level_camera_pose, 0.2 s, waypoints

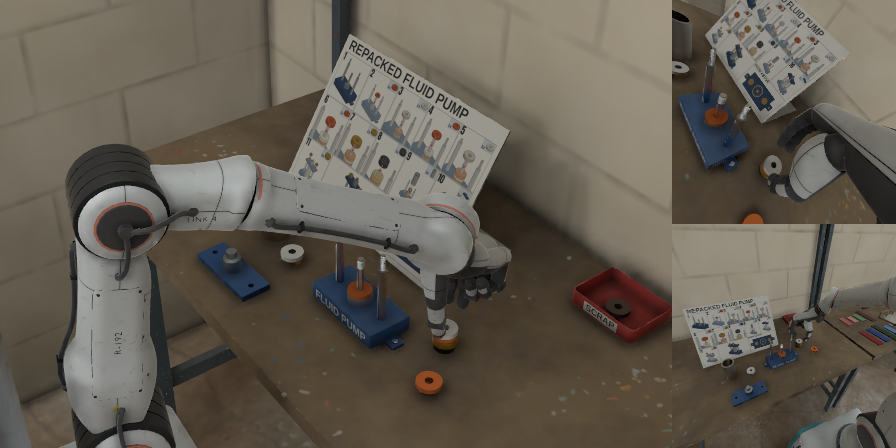R 170 1027 1140, 1 100 3, 42 -3 91, 52, tips 21 30 177, 33 103 178, 9 103 178, -14 57 94, -30 56 85. Base. Camera 1104, 0 60 80, 100 0 0
R542757535501600503542497591052t500500500i500500500m500500500r500500500l500500500 B500500500

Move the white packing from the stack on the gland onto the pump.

Rm500501500l500500499
